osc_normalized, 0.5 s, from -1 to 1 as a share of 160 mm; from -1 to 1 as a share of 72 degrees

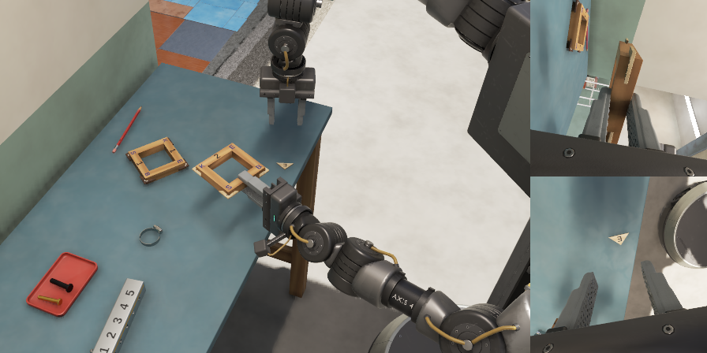R 382 -437 150, 0 0 -100, -91 43 0, 50. L 523 -318 124, 36 -93 0, 0 -1 100, 19. Camera 814 457 1014, -27 -63 -73, -92 39 1

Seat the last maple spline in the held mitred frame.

[-0.020, -0.019, -0.465, 0.000, 0.000, 0.000, 0.10, 0.000, 0.000, 0.000, 0.000, 0.000, 0.000, 1.00]
